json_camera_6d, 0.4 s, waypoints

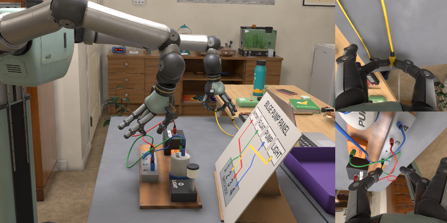R -49 60 1252, -26 81 52, -84 8 -54, 39, tips 0 -30 145, 23 102 129, 0 28 147, -23 101 131. L 225 -1 1824, 12 94 31, -95 1 32, 5, tips 0 14 128, 23 -80 145, 0 -9 130, -23 -82 144. Base. Camera 551, 3 -96 -28
{"right": {"position": [-0.049, 0.060, 1.252], "rotation": [0.481, 0.575, -0.662, -0.837, 0.077, -0.542], "gripper": 0.039, "thumb": [0.000, -0.030, 0.145], "index": [0.023, 0.102, 0.129], "middle": [0.000, 0.028, 0.147], "ring": [-0.023, 0.101, 0.131]}, "left": {"position": [0.225, -0.001, 1.824], "rotation": [-0.302, 0.334, -0.893, -0.946, 0.009, 0.324], "gripper": 0.005, "thumb": [0.000, 0.014, 0.128], "index": [0.023, -0.080, 0.145], "middle": [0.000, -0.009, 0.130], "ring": [-0.023, -0.082, 0.144]}, "base": [0.000, 0.000, 0.000]}

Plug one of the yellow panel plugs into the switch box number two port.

{"right": {"position": [-0.063, 0.000, 1.332], "rotation": [0.694, 0.549, -0.467, -0.675, 0.268, -0.688], "gripper": 0.040, "thumb": [0.000, -0.029, 0.145], "index": [0.023, 0.102, 0.129], "middle": [0.000, 0.027, 0.147], "ring": [-0.023, 0.103, 0.129]}, "left": {"position": [0.115, -0.013, 1.718], "rotation": [-0.283, -0.099, -0.954, -0.958, -0.018, 0.286], "gripper": 0.000, "thumb": [0.000, -0.004, 0.116], "index": [0.023, -0.080, 0.145], "middle": [0.000, 0.018, 0.109], "ring": [-0.023, -0.083, 0.143]}, "base": [0.000, 0.000, 0.000]}
